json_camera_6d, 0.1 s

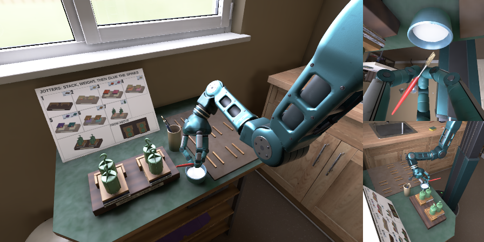R 49 137 587, -3 98 -19, 92 -5 -40, 1, tips 0 -14 151, 5 3 152, -6 4 152. Base. Camera 551, -2 -81 -59
{"arm": {"position": [0.049, 0.137, 0.587], "rotation": [0.400, 0.183, 0.898, 0.916, -0.048, -0.398], "gripper": 0.001, "thumb": [0.000, -0.014, 0.151], "index": [0.005, 0.003, 0.152], "middle": [-0.006, 0.004, 0.152]}, "base": [0.000, 0.000, 0.000]}

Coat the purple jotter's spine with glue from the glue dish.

{"arm": {"position": [0.049, 0.147, 0.594], "rotation": [0.397, 0.170, 0.902, 0.917, -0.039, -0.396], "gripper": 0.010, "thumb": [0.000, 0.002, 0.142], "index": [-0.018, -0.010, 0.135], "middle": [0.016, -0.009, 0.135]}, "base": [0.000, 0.000, 0.000]}
